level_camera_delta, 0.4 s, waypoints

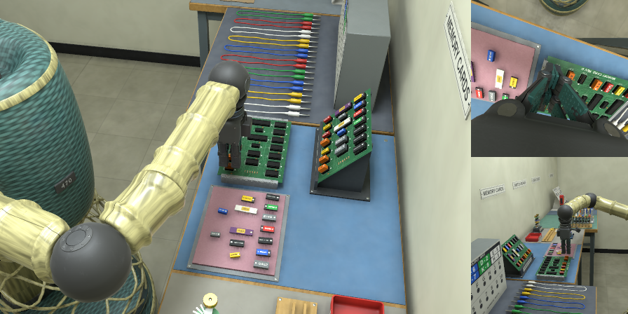R -13 846 867, 0 100 0, 17 0 99, 0. Camera 911, 0 69 72, 100 0 0

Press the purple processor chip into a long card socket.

R516493394500501500519
